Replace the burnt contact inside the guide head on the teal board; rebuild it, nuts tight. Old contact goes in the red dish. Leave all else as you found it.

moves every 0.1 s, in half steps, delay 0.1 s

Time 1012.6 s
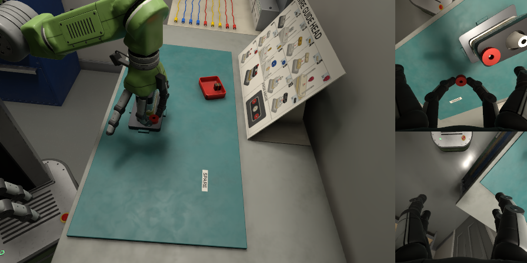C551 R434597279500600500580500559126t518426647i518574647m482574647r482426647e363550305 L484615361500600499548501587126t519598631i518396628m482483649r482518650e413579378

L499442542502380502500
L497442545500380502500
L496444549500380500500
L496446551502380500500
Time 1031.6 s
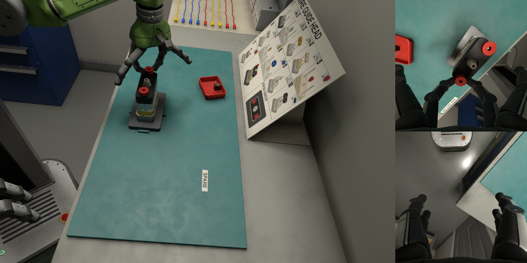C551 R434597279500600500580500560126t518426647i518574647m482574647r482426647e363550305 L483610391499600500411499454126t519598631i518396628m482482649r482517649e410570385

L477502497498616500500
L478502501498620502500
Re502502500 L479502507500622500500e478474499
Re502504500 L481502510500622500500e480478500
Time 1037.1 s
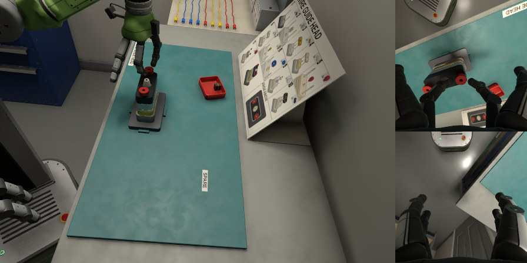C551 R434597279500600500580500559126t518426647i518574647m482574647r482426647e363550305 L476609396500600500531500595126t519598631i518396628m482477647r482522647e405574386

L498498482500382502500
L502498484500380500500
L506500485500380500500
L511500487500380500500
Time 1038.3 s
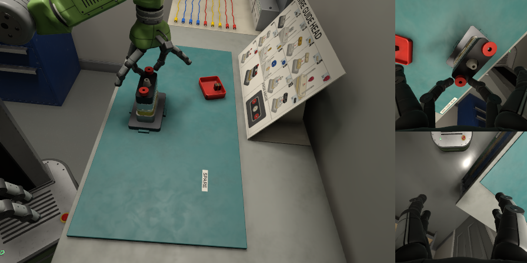C551 R434597279500600500580500560126t518426647i518574647m482574647r482426647e363550305 L483610391499600500419499441126t519598631i518396628m482477647r482522647e411575385

hold
hold
L496498500500500500500m500511500r500489500
hold
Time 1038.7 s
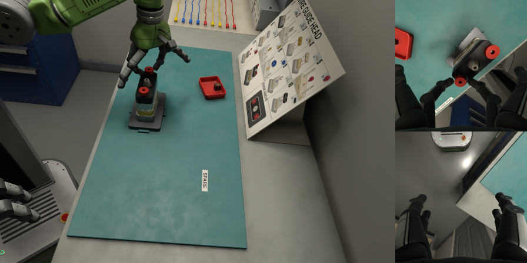C551 R434597279500600500580500560126t518426647i518574647m482574647r482426647e363550305 L483610391499600500421499438126t519598631i518396628m482478647r482522647e412575385

Lm500511499
Lm500513497r500489497
Lm500514497r500486496
hold
hold
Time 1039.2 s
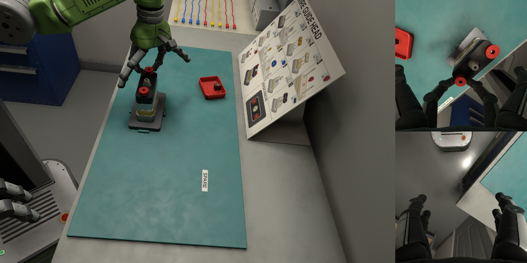C551 R434597279500600500580500560126t518426647i518574647m482574647r482426647e363550305 L483610392499600500421499438126t519598631i518396628m482482649r482517648e412575385

Lr500487496
Lr500488496
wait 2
L492500497500540500500
L485500494500582500500
L481500494498608498500
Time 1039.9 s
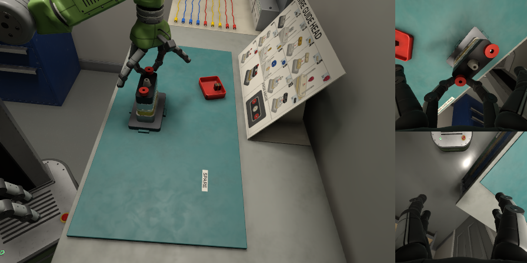C551 R434597279500600500580500560126t518426647i518574647m482574647r482426647e363550305 L483610391499600500415499447126t519598631i518396628m482482649r482517649e411574385

L478500499498618500500
L478500503500620500500
L478502505500620500500
L479500510498622500500
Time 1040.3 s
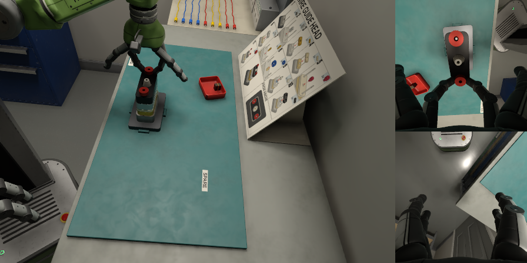C551 R434597279500600500580500560126t518426647i518574647m482574647r482426647e363550305 L479610391500600500403500525126t519598631i518396628m482481649r482517649e406571385

L482500514498622500500
L486502516500620500500
L490500517500620500500
L492500519500620500500
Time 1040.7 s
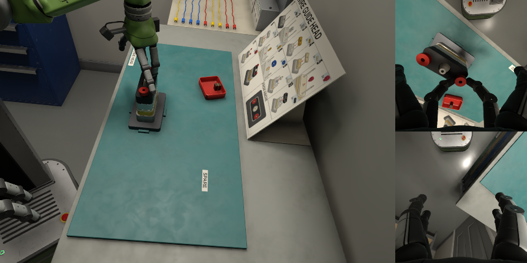C551 R434597279500600500580500560126t518426647i518574647m482574647r482426647e363550305 L476610393500600500458500591126t519598631i518396628m482482649r482517649e402568385

L496502519500620500500
L500500518502620500500
L504500518502620500500e510490503
L508500515500620500500e517496504
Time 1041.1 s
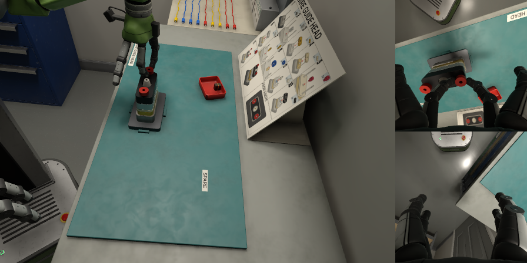C551 R434597279500600500580500560126t518426647i518574647m482574647r482426647e363550305 L476610397500600499543501590126t519598631i518396628m482482649r482518649e402563386

L512500513500620500500e519498504
L515502510500622500500e519498504
L515500506502620500500e519500504
L516500500502620498500e516500502
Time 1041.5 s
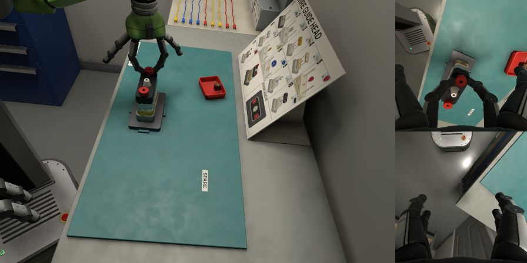C551 R434597279500600500580500559126t518426647i518574647m482574647r482426647e363550305 L480610400499600499597501523126t519598631i518396628m482483649r482518649e405562386

L516502496500620498500e516498500
L513500492500620500500e514496500
L513500488500620500500e512498499
L508500485500620498500e508502497
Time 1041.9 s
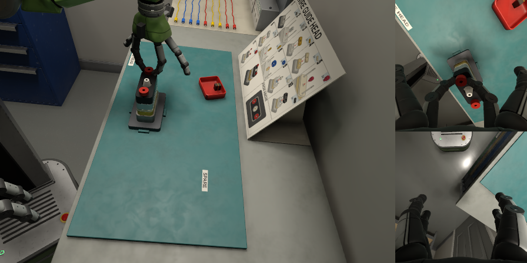C551 R434597279500600500580500560126t518426647i518574647m482574647r482426647e363550305 L483610399499600500580501440126t519598631i518396628m482483649r482518649e409561387

L504500483500620498500e504500498
L502500484500612498500e502500496
L498500484498598498500e500500496
L497500490498560500500
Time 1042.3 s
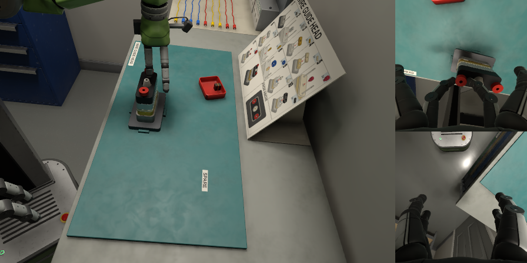C551 R434597279500600500580500560126t518426647i518574647m482574647r482426647e363550305 L485610396499600500507500400126t519598631i518396628m482483649r482518649e410561386

L498500496500522500500
hold
hold
Lm500494500r500506500
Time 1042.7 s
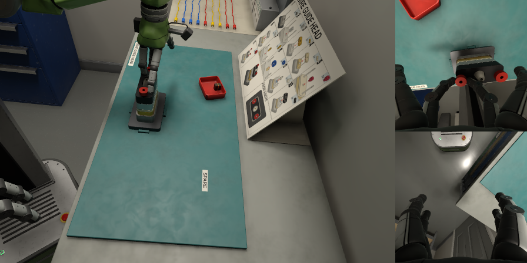C551 R434597279500600500580500560126t518426647i518574647m482574647r482426647e363550305 L485610394499600500480500402126t519598631i518396628m482483649r482518649e410560386

Lm500491500r500509500
Lm500489500r500511500
Lm500495499r500504499
Lm500502499r500498499
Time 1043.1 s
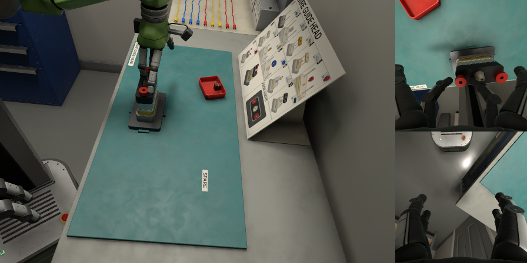C551 R434597279500600500580500560126t518426647i518574647m482574647r482426647e363550305 L485611394499600500480500402126t519598631i518396628m482474649r482526648e410561386

L496498500m500505499r500495498
Lr500496499
Lm500502498r500499499
Lm500500499
Lr500501500
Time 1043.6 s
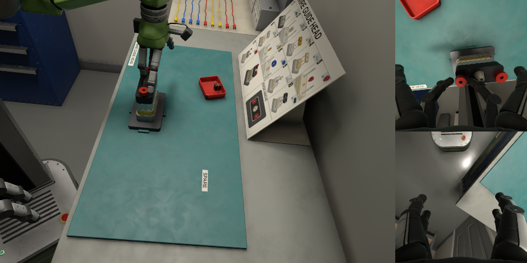C551 R434597279500600500580500559126t518426647i518574647m482574647r482426647e363550305 L485611394499600500481500402126t519598631i518396628m482478647r482522647e410561386

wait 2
L497492506500460500500
L497488512500418500500m500500499
L494490517500392500500
L490494517500384500500
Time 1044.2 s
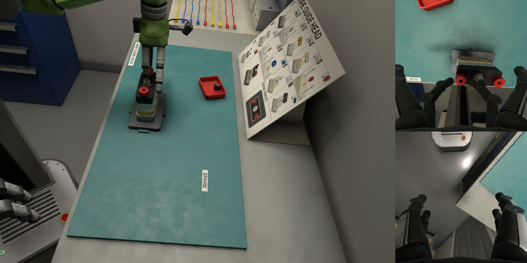C551 R434597279500600500580500560126t518426647i518574647m482574647r482426647e363550305 L485610395499600500509500400126t519598631i518396628m482477647r482523647e410561386

L488498516500382500500
L485498514502380500500
L481498510502380500500
L479498507500380500500
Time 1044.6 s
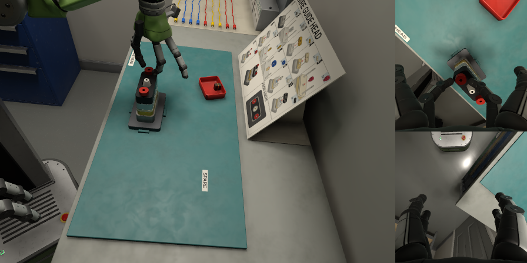C551 R434597279500600500580500560126t518426647i518574647m482574647r482426647e363550305 L483609399500600500582500442126t519598631i518396628m482478646r482523647e410566387

L478500503500380502500
L478500499500380502500
L479498494500382500500
L483498490500382500500
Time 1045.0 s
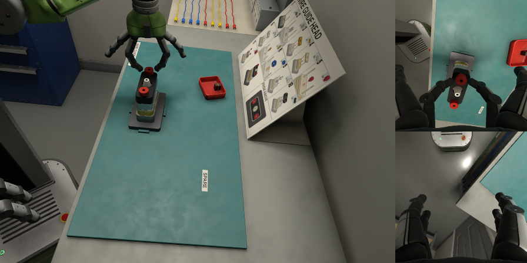C551 R434597279500600500580500560126t518426647i518574647m482574647r482426647e363550305 L479609400500600500596500527126t519598631i518396628m482478646r482523647e407571387

L484498488500382502500
L488498485500380502500
L492500483500380500500
L494500483500380500500
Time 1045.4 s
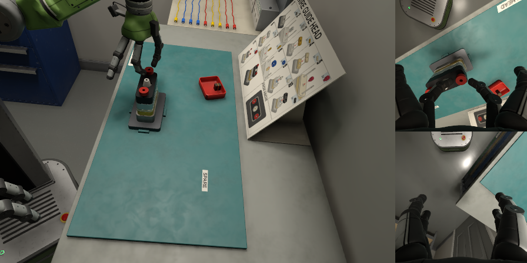C551 R434597279500600500580500560126t518426647i518574647m482574647r482426647e363550305 L476609397500600500541500591126t519598631i518396628m482478646r482523647e405574386

L498498482498380500500
L502498482498380500500
L506498485500380500500
L509498487500380500500
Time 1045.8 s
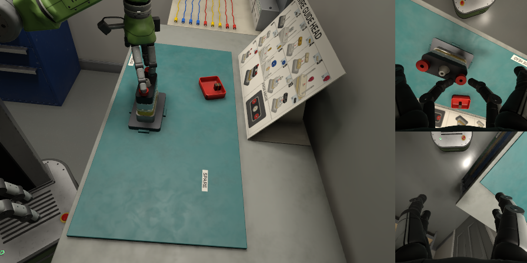C551 R434597279500600500580500560126t518426647i518574647m482574647r482426647e363550305 L476609393500600500456500590126t519598631i518396628m482478646r482523647e405574385

L513498490500380500500
L513500492500380500500
L516500496500380500500
L514502500500382500500
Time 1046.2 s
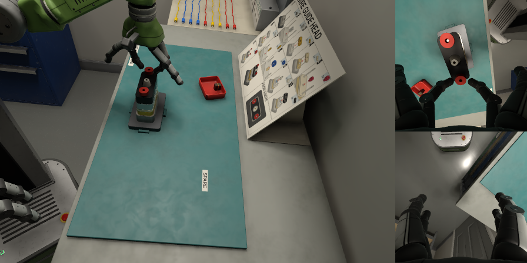C551 R434597279500600500580500560126t518426647i518574647m482574647r482426647e363550305 L480609391499600500403499523126t519598631i518396628m482478646r482523647e408574385

L513504505500390498500
L511506507500402498500
L505502505500440500500
L498498502500478500500
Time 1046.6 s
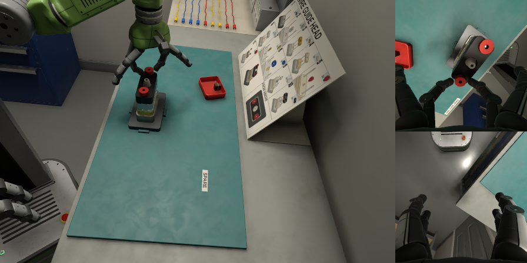C551 R434597279500600500580500560126t518426647i518574647m482574647r482426647e363550305 L483610391499600500416499446126t519598631i518396628m482478646r482523647e411575385

L496498500
hold
hold
Lm500510500r500491500
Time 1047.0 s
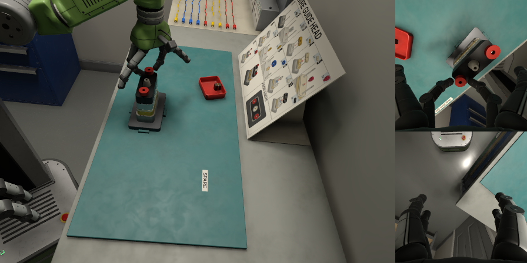C551 R434597279500600500580500560126t518426647i518574647m482574647r482426647e363550305 L483611391499600500421499438126t519598631i518396628m482478646r482523647e412575386

Lm500509501r500490500
Lm500510500r500490499
Lm500510499r500489498
Lm500512498r500487497
hold
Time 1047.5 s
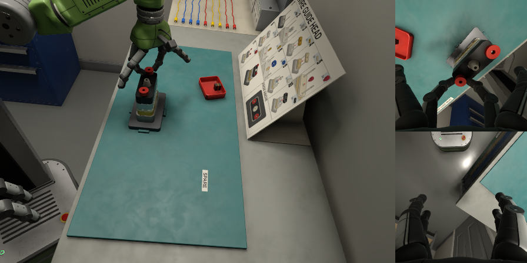C551 R434597279500600500580500560126t518426647i518574647m482574647r482426647e363550305 L483610392499600500421499438126t519598631i518396628m482481649r482517648e412575386

Lr500488497
Lm500513497
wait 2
L492500497500540500500
L485502496500582500500
L479502496500608500500
